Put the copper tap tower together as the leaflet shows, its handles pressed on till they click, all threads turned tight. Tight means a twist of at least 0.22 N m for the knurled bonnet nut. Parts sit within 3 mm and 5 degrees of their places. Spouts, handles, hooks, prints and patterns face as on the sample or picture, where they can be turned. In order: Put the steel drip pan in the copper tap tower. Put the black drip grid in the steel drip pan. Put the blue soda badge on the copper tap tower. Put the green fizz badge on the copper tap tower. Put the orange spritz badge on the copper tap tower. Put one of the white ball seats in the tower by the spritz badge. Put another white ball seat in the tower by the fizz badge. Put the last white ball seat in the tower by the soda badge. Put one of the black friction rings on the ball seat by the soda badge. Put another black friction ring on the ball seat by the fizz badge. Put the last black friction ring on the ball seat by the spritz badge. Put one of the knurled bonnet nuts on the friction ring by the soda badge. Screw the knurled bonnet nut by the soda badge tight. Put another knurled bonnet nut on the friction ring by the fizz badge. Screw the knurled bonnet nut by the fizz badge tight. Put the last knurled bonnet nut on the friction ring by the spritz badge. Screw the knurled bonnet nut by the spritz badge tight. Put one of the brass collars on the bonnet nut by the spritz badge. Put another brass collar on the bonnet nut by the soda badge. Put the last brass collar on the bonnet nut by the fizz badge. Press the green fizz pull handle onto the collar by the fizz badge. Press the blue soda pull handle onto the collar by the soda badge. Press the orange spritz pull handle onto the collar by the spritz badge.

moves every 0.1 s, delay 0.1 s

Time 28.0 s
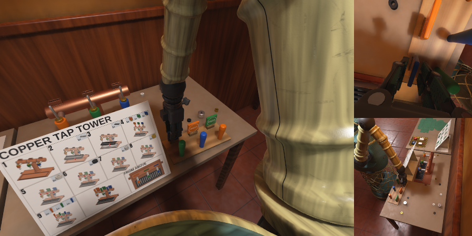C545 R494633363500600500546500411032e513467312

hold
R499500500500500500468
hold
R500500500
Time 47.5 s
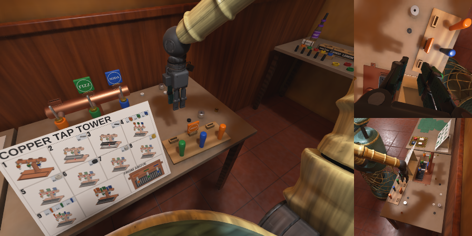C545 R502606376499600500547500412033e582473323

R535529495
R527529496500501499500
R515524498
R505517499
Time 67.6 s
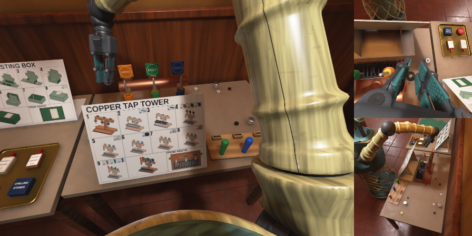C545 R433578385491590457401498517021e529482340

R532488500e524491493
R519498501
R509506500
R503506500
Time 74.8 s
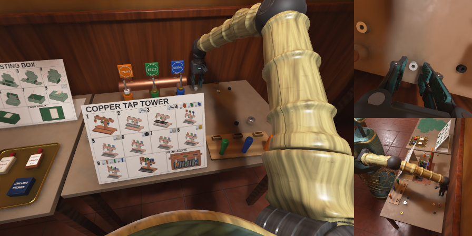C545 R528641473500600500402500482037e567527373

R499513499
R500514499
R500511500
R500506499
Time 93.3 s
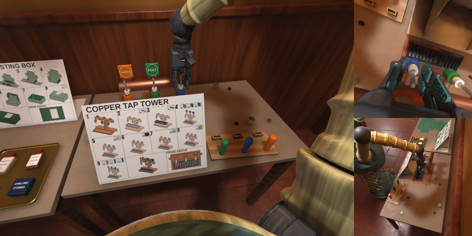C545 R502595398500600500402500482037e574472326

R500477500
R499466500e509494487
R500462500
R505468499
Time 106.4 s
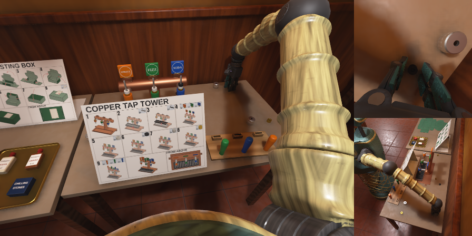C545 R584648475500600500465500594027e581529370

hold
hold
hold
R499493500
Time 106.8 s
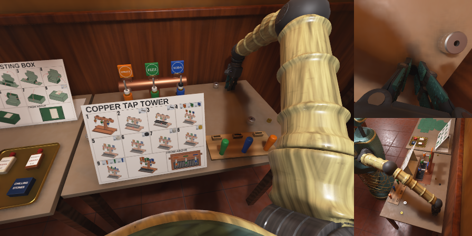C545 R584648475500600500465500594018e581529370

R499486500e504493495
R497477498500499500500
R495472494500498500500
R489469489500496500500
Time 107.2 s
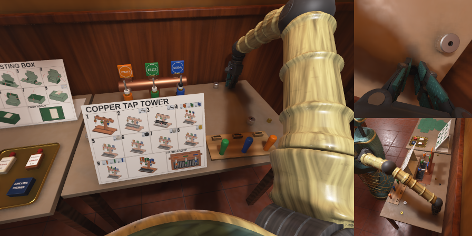C545 R583641474500600500464500593018e581523367

R483467484500493500500
R477466477499490500500
R472466472499489500500
R469468469499488500500e499464476
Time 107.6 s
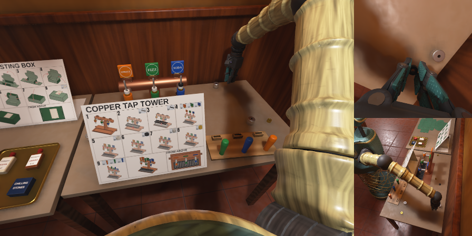C545 R575627466500600500453499588018e581508359

R468469468499487500500e500466475
R468471468499487500500e499469476
R467472468499487500500
R466472468499487500500
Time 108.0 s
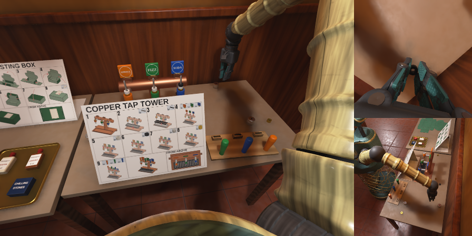C545 R562614453500600500437500578018e580493348

R466472468499487500500
R467472467499486500500e500476476
R467473467499486501500e502479476
R466473468499487501500e500480476
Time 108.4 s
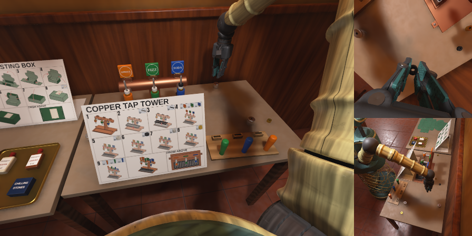C545 R548602438500600500423500564018e579482337

R465474468499487500500e498482478
R464474468499486500500
R464475468499486501500
R464475469499486501500
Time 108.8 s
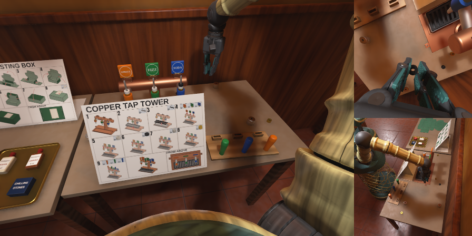C545 R533591424500600500412500547018e578474327

R463476470499486501500e497488483
R460477472499486500500e496490486
R458480473499486500500e494491489
R456482475500486501500e491492491
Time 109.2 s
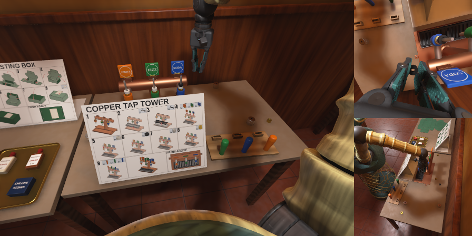C545 R517580411500600499404500527018e575469320

R455485476500486501500e488494494
R453488478500485500500e485496499
R451492481500485500500
R450495483500486501500
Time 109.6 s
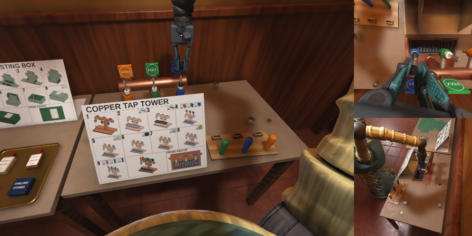C545 R497575401500600500400500505018e568466318

R451498483500487501500
R457502485500488500500e479502507
R465506489500490500500
R478509494500494501500
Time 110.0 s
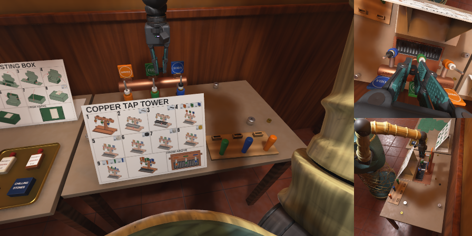C544 R477574394501600500401501486018e558466321

R490510497500497501500
R498507499
hold
hold
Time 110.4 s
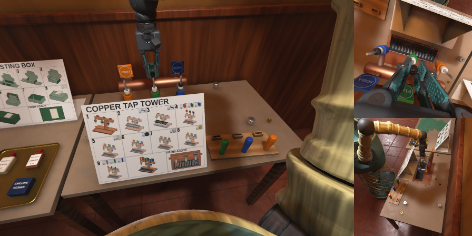C545 R473578393500600500402500482018e556467322

hold
R499503499
R500508499
R500511500
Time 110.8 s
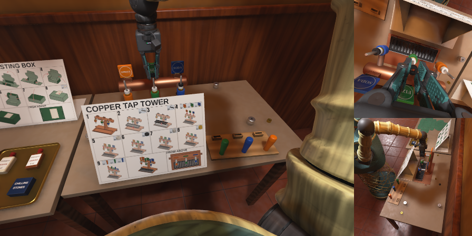C545 R473580393500600500402500482018e556467323

R500514500
R500520500
R499525500e495506511
R499523500e496507511
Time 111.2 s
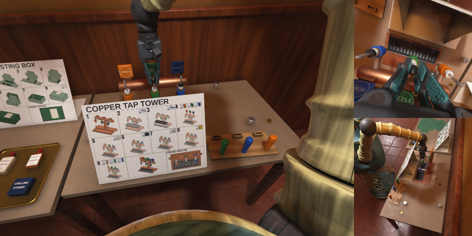C545 R473588393500600500402500482018e554469326

R500517500
R500509499
hold
hold
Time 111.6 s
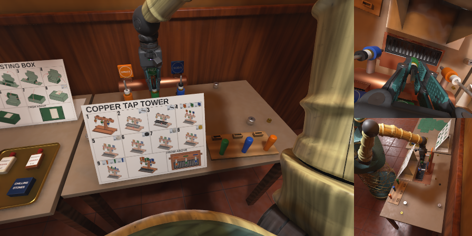C545 R473592393500600500402500482018e553471328

R500500500500500500519
hold
hold
hold
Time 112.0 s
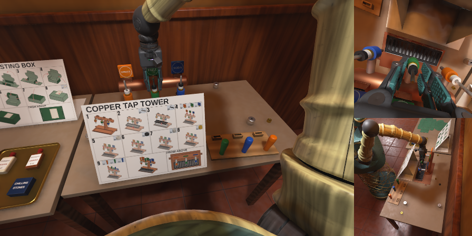C545 R473593393500600500402500482037e553471328

hold
hold
R500489499
R499477500
R500465500
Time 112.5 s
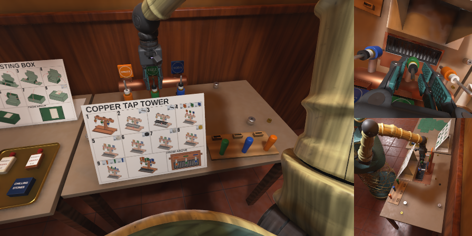C545 R473588393500600500402500482037e554469326

R501461503500499500500e511493489
R504464512500497499500e512499497
R509472523500494499500e510505506
R514480537499491499500e509511515
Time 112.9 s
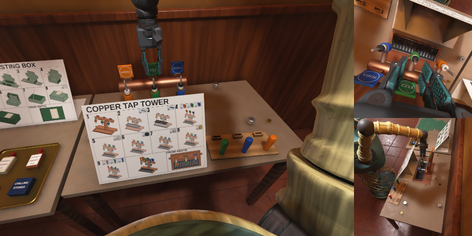C545 R475573398500600500403500477037e559468324

R517487546499490498500e507516524
R518497550500489498500
R518505551500488499500
R517516547500487499500
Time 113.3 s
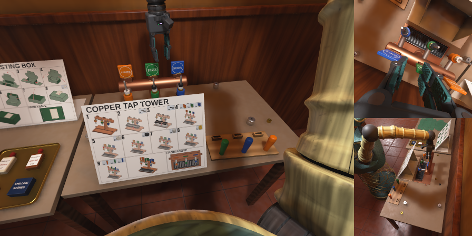C545 R483570419502600499408502461037e561477335

R516527543500488499500
R514538537500489500500
R512543533501489500500e504530529
R510546528501490501500
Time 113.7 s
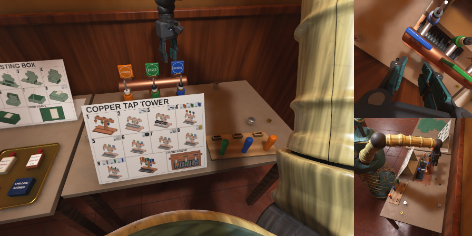C545 R489585436503600499416502446037e562489349

R509548526501491501500
R508549524501491501500
R507550523501491501500
R508550522501491501500e501533523
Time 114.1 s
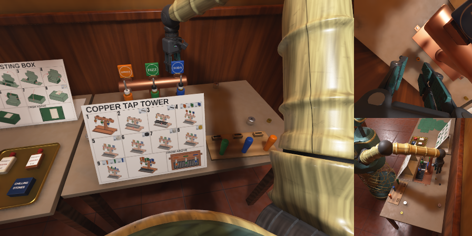C545 R493605447501600499424500435037e561502359

R508550522501492501500e501534523
R508551521501492501500e499534521
R507550519501492501500e498534520
R505548515501493501500e497532518
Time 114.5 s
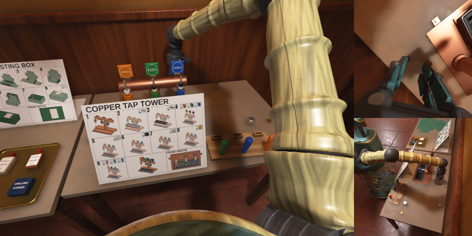C545 R496627456500600499433500426037e561517368

R504543512501495501500e497528515
R502532507e497520510
R500520502501499500500e496511506
R499508499e498504502
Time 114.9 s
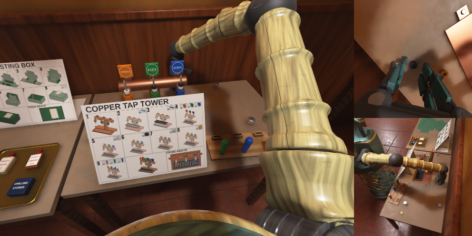C545 R498641460500600500436499423037e559526373

hold
hold
hold
R500506500
R500512500
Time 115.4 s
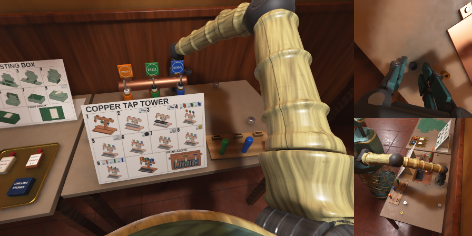C545 R497642460500600500436500423037e559526373

R500514500
R499510500
R499505499
hold
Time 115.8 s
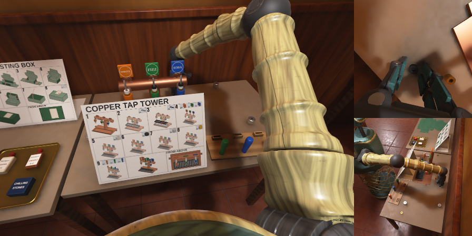C545 R497647460500600500436500423037e558529374

hold
R500499500500500500463
hold
hold
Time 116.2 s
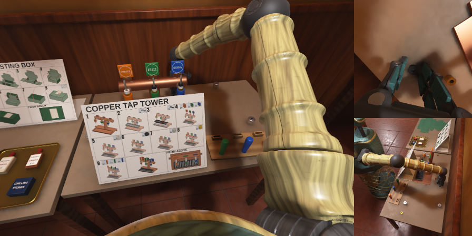C545 R498648460500600500436500423025e558529374

hold
hold
hold
R499489499
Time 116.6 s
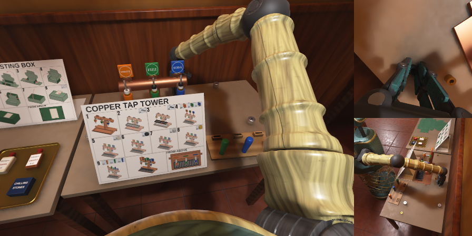C545 R498648460500600500436500423019e558529374

R498476498
R493462495
R488454491e503476489
R482452487
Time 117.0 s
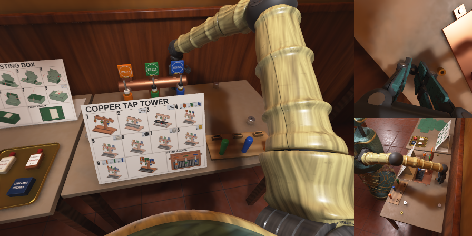C545 R495633458499600501436500423019e560521371

R478454483
R474457481500501500500
R472458480
R472458479499500501500e494478486
